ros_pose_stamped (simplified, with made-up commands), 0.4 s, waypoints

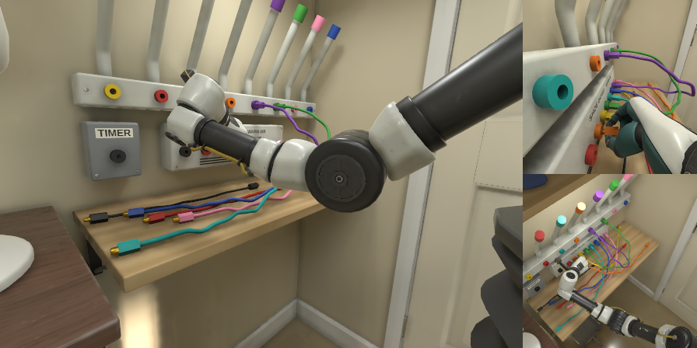R 637 -474 906, 55 -42 -72, -47 -87 15, 1, tips 8 38 123, 15 64 127, 7 45 63, -10 43 56, -22 42 51. Base. Camera 258 113 979, 40 -90 -20, -91 -41 3
pose: {position: {x: 0.6366, y: -0.4744, z: 0.9055}, orientation: {x: 0.906, y: -0.201, z: 0.338, w: 0.156}}
gripper: {position: 0.0012}
thumb: {thumb_x: 0.0080, thumb_y: 0.0385, thumb_z: 0.1226}
index: {index_x: 0.0152, index_y: 0.0645, index_z: 0.1269}
middle: {middle_x: 0.0068, middle_y: 0.0449, middle_z: 0.0629}
ring: {ring_x: -0.0101, ring_y: 0.0430, ring_z: 0.0564}
little: {little_x: -0.0220, little_y: 0.0419, little_z: 0.0512}
base: {forward: 0.0000, left: 0.0000, turn_left: 0.000}

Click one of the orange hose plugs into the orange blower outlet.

pose: {position: {x: 0.6363, y: -0.4757, z: 0.9055}, orientation: {x: 0.908, y: -0.189, z: 0.343, w: 0.148}}
gripper: {position: 0.0000}
thumb: {thumb_x: 0.0141, thumb_y: 0.0381, thumb_z: 0.1233}
index: {index_x: 0.0162, index_y: 0.0552, index_z: 0.1250}
middle: {middle_x: 0.0068, middle_y: 0.0439, middle_z: 0.0688}
ring: {ring_x: -0.0100, ring_y: 0.0411, ring_z: 0.0612}
little: {little_x: -0.0209, little_y: 0.0403, little_z: 0.0550}
